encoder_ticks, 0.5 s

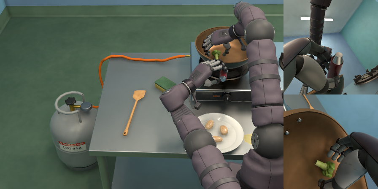R joints 62 31 -18 64 56 58 -122, 326 -824 164, 15 -31 -94, 97 24 8, 57, tips 15 6 140, 21 78 141, 4 78 141, -12 79 136, -27 81 121. L joints -53 96 6 46 -83 -74 51, 265 -582 239, -60 -69 -41, 23 34 -91, 22, tips 14 -25 140, 21 -62 141, 4 -62 140, -12 -56 136, -27 -59 121. Torso joints 434. Camera 155 670 1266, 26 -69 -67, -95 -31 -5
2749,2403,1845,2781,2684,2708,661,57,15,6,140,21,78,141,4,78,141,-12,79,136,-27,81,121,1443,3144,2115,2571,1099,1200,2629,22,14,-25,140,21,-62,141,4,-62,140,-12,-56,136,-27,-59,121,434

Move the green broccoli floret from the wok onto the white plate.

2750,2406,1846,2780,2686,2706,658,45,15,12,140,21,72,141,4,73,141,-12,74,136,-27,77,121,1443,3145,2115,2570,1099,1200,2630,8,15,-41,136,20,-52,138,4,-57,139,-12,-56,136,-27,-59,121,434
